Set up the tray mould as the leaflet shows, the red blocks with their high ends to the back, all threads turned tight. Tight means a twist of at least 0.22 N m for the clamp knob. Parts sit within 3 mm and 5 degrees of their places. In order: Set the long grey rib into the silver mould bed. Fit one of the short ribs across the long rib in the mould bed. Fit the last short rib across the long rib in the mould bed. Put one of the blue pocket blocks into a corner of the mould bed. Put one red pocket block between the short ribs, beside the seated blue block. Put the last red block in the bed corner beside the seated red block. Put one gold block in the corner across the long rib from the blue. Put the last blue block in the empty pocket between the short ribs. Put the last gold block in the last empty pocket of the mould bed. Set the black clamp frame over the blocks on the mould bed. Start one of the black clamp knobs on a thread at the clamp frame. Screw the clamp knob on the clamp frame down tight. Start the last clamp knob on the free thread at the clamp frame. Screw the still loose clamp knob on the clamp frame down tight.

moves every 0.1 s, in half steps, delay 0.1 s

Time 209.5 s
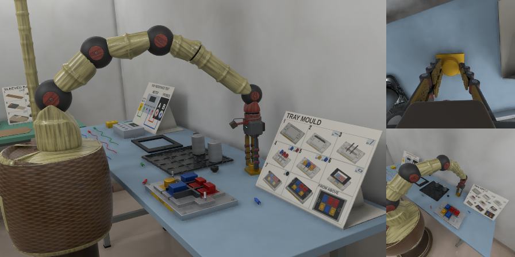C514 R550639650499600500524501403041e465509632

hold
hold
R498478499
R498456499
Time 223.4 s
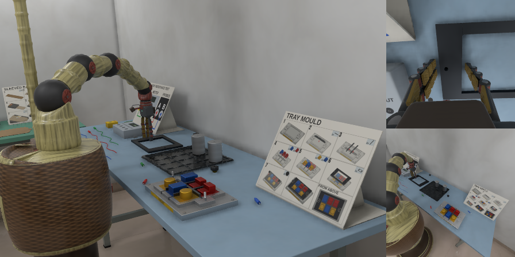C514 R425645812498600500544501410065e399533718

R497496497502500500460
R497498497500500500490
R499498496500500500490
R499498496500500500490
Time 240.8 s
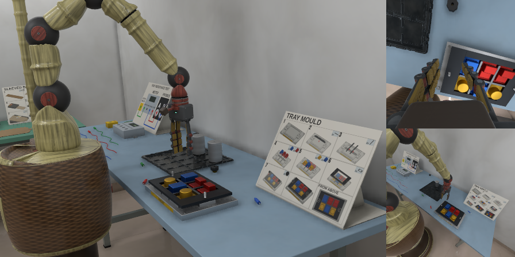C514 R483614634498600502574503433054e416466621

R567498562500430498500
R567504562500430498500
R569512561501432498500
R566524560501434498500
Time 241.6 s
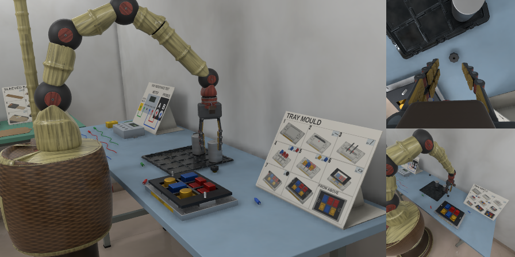C514 R509622659497600499599503515054e437481635

R500518500501500498500
hold
hold
hold
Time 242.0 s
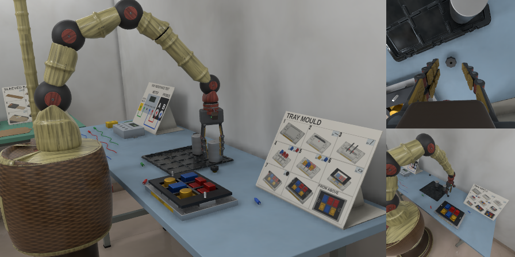C514 R510627660498600499599502517054e439484636

R499516496500504500500
R500538492500508500500
R498556492500508500500
R499556494502508500500
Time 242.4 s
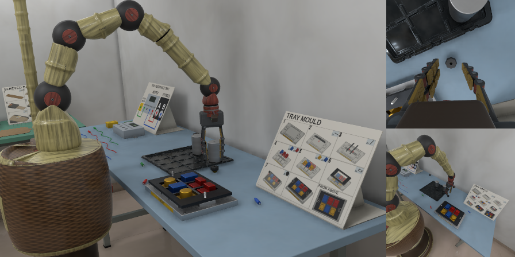C514 R510631659498600499599502514054e441486637

R497546497
R497530497
R500512498500500498500
hold
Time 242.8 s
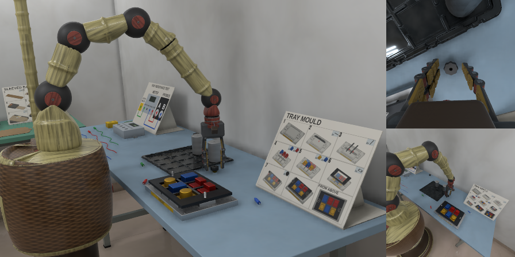C514 R510641659498600500599502511054e445492637

hold
R498498499500500500466
hold
hold
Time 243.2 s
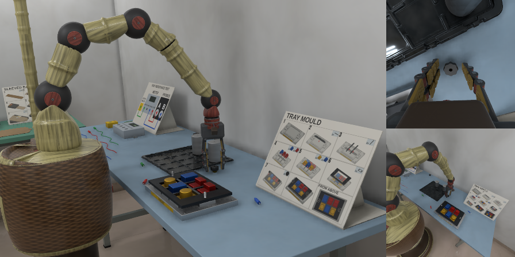C514 R510642659499600499599502511054e445493638

hold
hold
hold
hold
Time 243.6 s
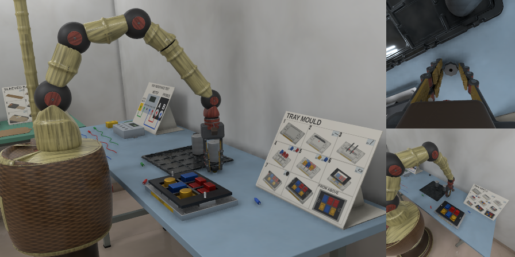C514 R510642659498600499599502511034e445493638

hold
hold
hold
hold
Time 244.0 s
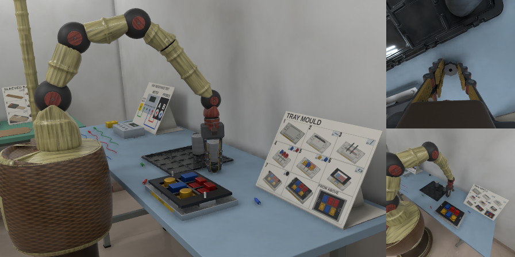C514 R510642659498600499599502511031e445493638

hold
R500476498
R499454496
R498422490
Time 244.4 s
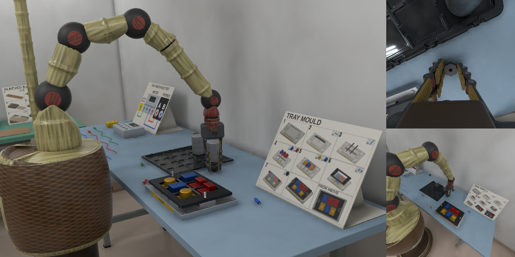C514 R510641659498600499599502511031e445492638

R495406479500496500500
R492398452500488500500
R487406423500482502500
R483426397500474502500
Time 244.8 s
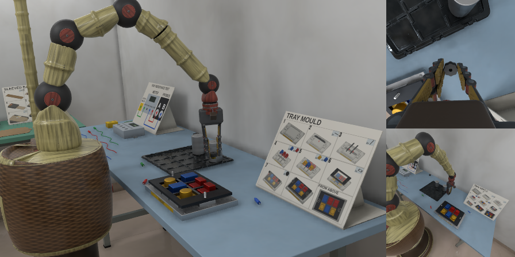C514 R510624654499600499599501514031e437481633

R481446381499468502500
R479468371498466500500
R478482367498466500500
R477492366498466500500
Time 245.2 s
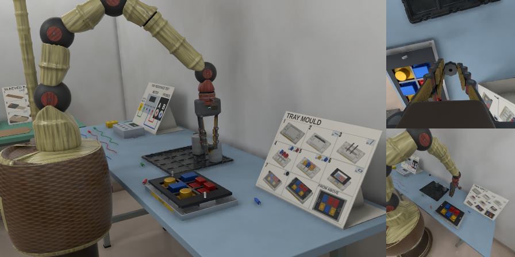C514 R506612631499600500594501535031e429472621

R477496366498466500500
R475498366498466500500
R476500368498468500500
R477502372496474501500
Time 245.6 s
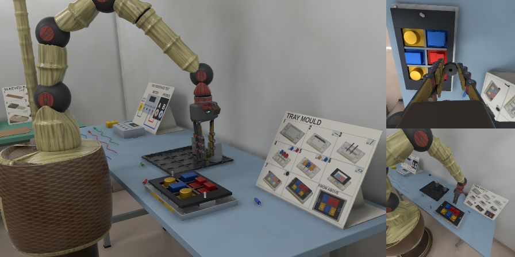C514 R502611604499600501583500556031e426470609

R476506376496480501500
R480512392
R483516412498496500500
R487524439
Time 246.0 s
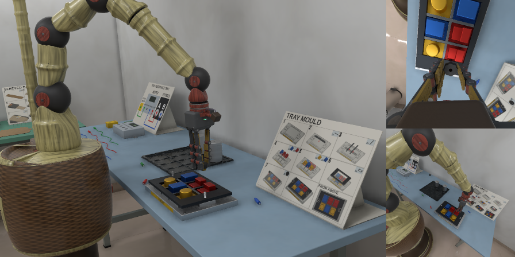C514 R498613579499600501574500567031e425470598

R491530463
R494532485
R497526497
hold
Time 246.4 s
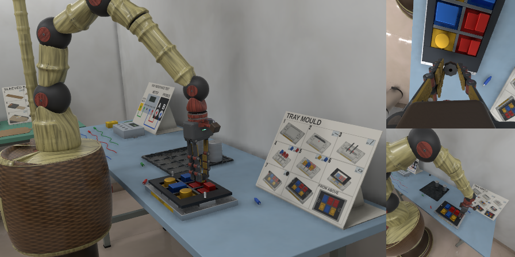C514 R497619570499600500574501568031e428474593

R498502500
hold
hold
hold
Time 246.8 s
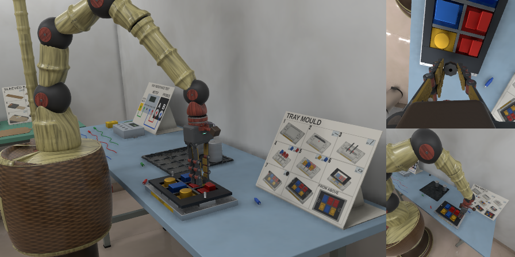C514 R497621570499600500574501568031e429475593

hold
R497496503
R497494503
hold
hold
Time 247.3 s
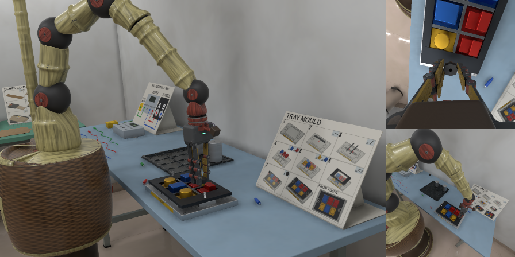C514 R497621570499600500574501568031e429475593

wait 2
R500500500
R501502498
R502504493
R502502493
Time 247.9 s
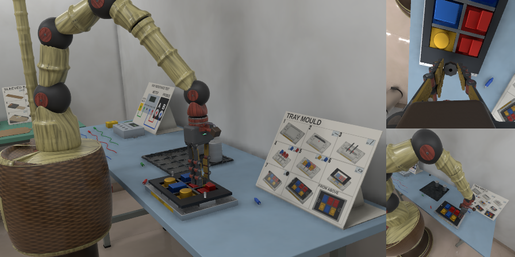C514 R497622569499600500574501568031e429475592

R503502495
R501504496
R501506496
R500506498
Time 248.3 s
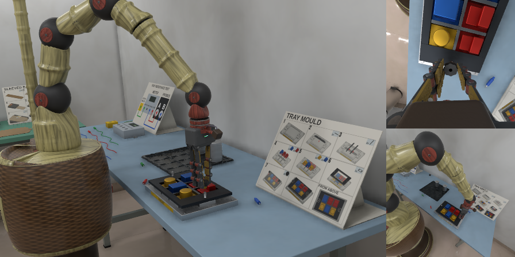C514 R498624568499600500574501568031e431477592

R500504500
R498506500
R498506500
R498508500
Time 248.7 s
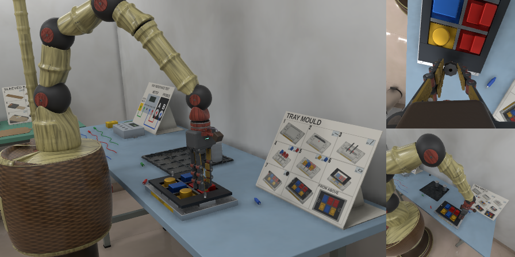C514 R498625568499600500574501568031e432478591

R498506500
R496508501
R496506501
R496506501
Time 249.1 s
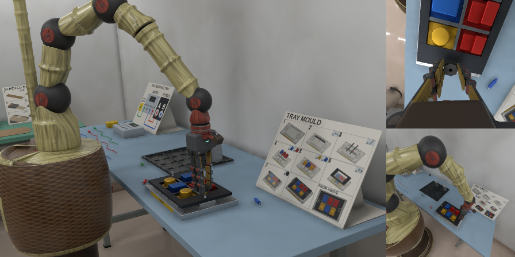C514 R498628568499600500574501568031e433479591

R498506500
R498508500
R498508500
R498506500
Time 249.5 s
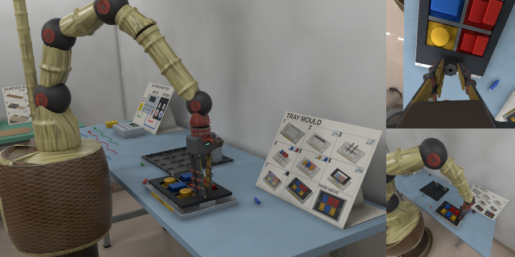C514 R498630567499600500574501568031e434480590

hold
hold
R498500500500528500500
R498500500500560500500
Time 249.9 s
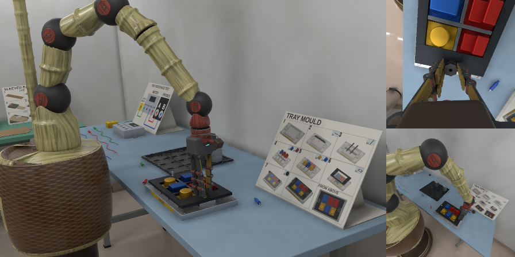C514 R498630568499600500575501567031e434481590

R498500500500588498500
R496500501498604499500
R496500501498612499500
R496500501498614499500
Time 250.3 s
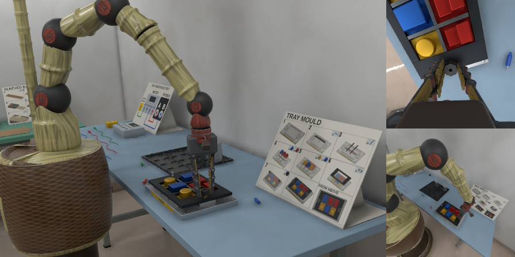C514 R499630568498600500600502509031e435481590

R496500501498616499500
R496500501498616499500
R494500501498616499500
R494500501498616499500
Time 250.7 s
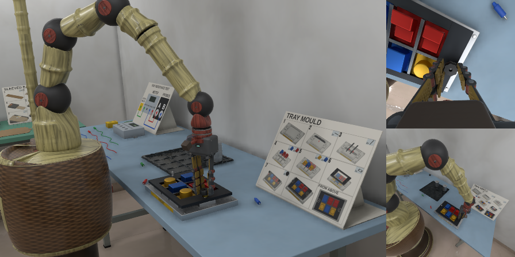C514 R499630568498600501574502433031e435481590

R494500501496616499500
R494500501496616499500
R494500501496616499500
R492500502496616499500
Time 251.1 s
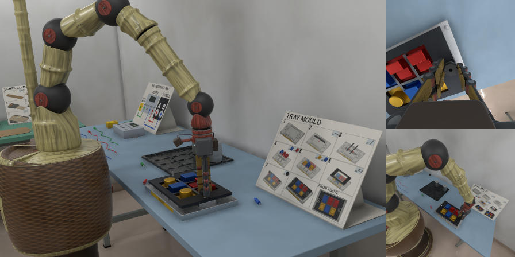C514 R499631567499600501501501400031e435481589

R493500504496616499500
R493500504496616501500
R493500504496614501500
R493500504496614501500
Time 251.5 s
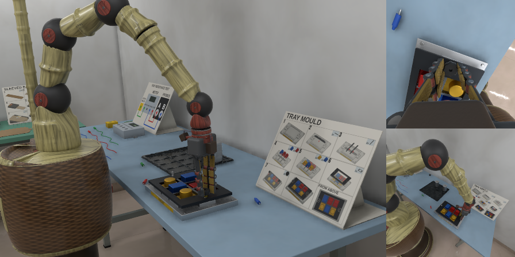C514 R499631567500600501428500431031e434481589

R495500505498616500500
R495500505498616500500
R495500505498616500500
R495500505498616500500
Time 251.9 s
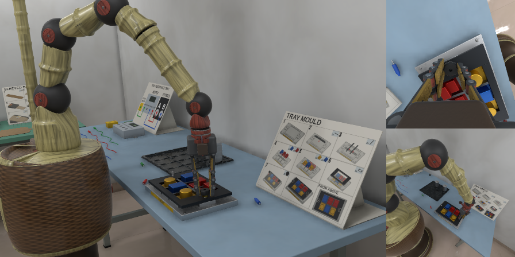C514 R499631567500600500400500505031e434481590

R495500505498616500500
R497500505498616500500
R497500505498614500500
R497500505498612500500
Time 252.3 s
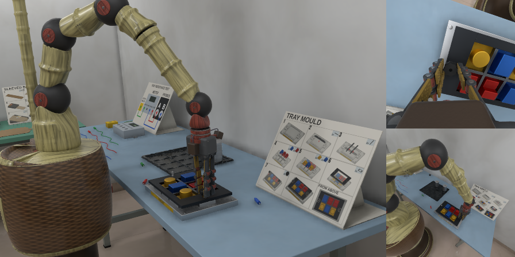C514 R498631567499600500436500577031e434481590

R497500505498598500500
R499500504498578500500
R499500504498546500500
hold
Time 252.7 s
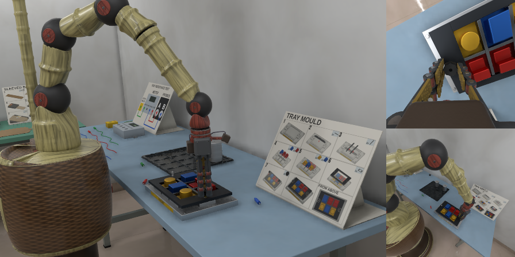C514 R498631567499600500494500600031e434481590

R499500502
hold
R498496500500500500500
hold
hold
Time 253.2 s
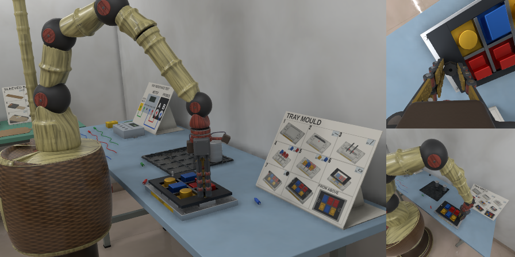C514 R498631567499600500497500600031e434481590

hold
R498496500500500500513
hold
hold
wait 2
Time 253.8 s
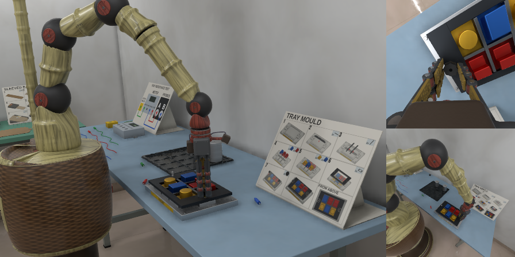C514 R498631567499600500497500600036e434481590

hold
R497498503500498500500
R497498503498478500500
R499500502498450500500
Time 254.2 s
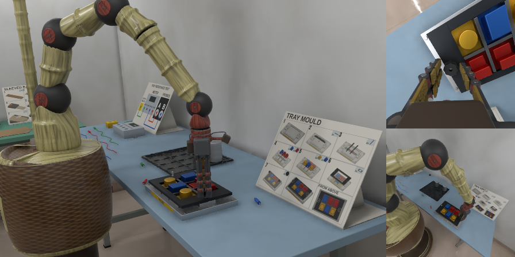C514 R498631567499600500495500600044e434481590

R499498502500420500500
R498498500502398500500
R498496500502388500500
R498496500500384502500
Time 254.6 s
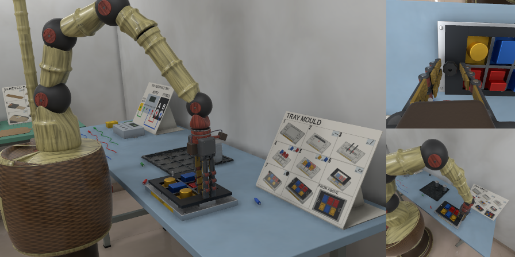C514 R498631567499600500439500579044e435481590

R500496500500384502500
R500496500500384502500
R498496500500384500500
R499496502502384500500
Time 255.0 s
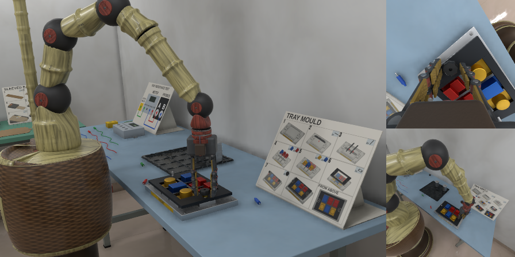C514 R499631567498600499400498508044e435481590

R499496502502386501500
R498496500500386502500
R499496502500384500500
R499496502500384500500
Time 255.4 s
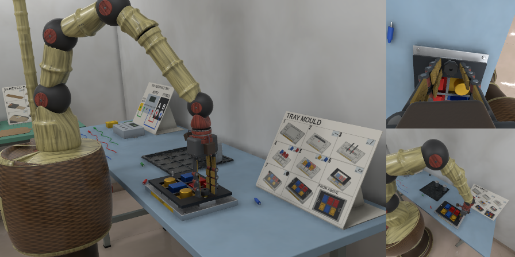C514 R499631567498600500427499432044e435481590

R499496502500384500500
R496496501500386502500
R496496501500386502500
R497498503500384502500
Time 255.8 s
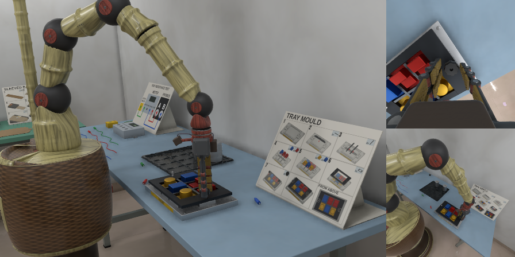C514 R499631568498600499501499400044e435481590

R497498503502384500500
R497496503502384500500
R496496501500384500500
R496496501500384502500
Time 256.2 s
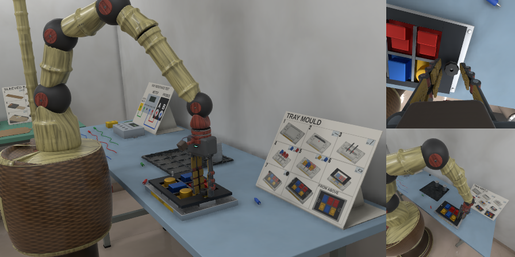C514 R499631568499600500575501434044e435481590

R496496501500386502500
R498496500500386500500
R496498501500384500500
R496496501500386500500
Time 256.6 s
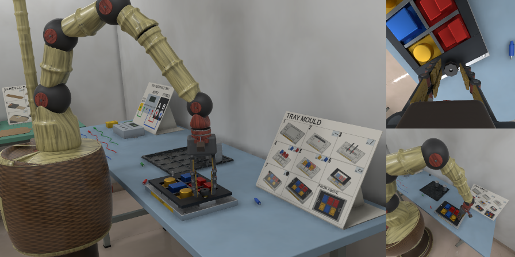C514 R499631568499600499599501510044e435481590

R498496499500400502500
R498496499500418502500
R498498500502450500500
R499496502502480500500
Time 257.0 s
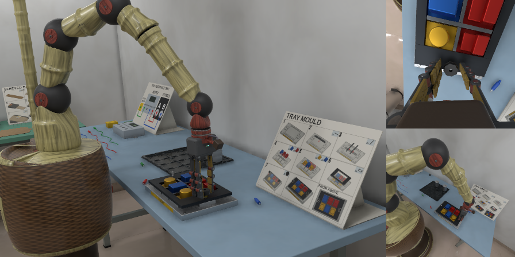C514 R498631567498600499572502570044e436481590

R496496501
R498496500500500500476
hold
R498496500
hold
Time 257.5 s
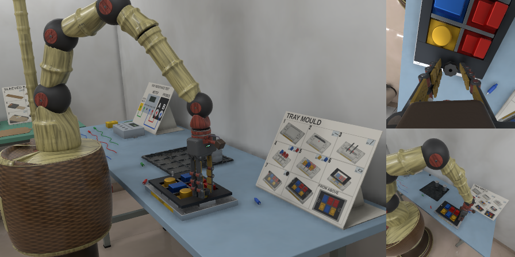C514 R498631568498600500569501573044e436481589

hold
hold
hold
hold
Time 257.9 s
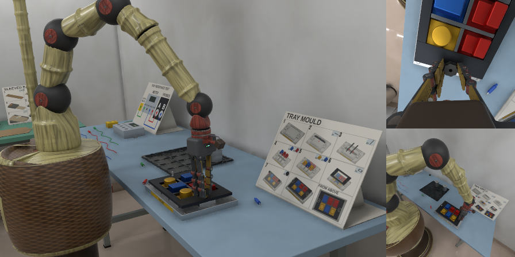C514 R498631568498600500569501573031e436481589

hold
hold
R498496500500502498500
R499496502498522499500
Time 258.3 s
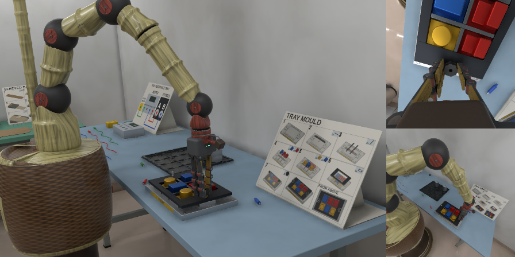C514 R498631568498600500569501573031e436481589

R499496502498550499500
R499496502500582498500
R499496502498604499500
R498496500498612499500
